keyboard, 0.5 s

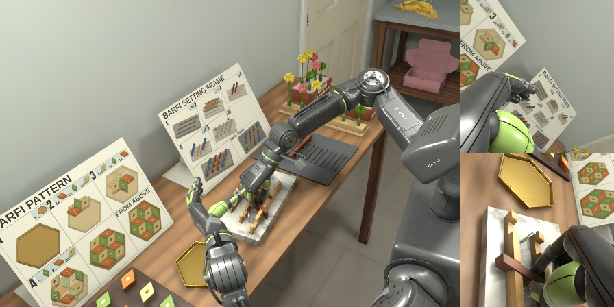R 21 881 947, -2 100 4, -85 0 -53, 0, tips 16 36 124, 16 56 126, 7 45 63, -10 43 56, -22 42 50. L -67 639 747, 41 -11 91, 90 -9 -42, 96, tips 15 12 123, 21 -106 124, 4 -106 125, -13 -107 122, -28 -104 102. Base. Camera 932, -4 59 81, 100 7 0

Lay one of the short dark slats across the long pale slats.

R> r15 w1 z7 thumb -1 -15 3 index -1 15 3
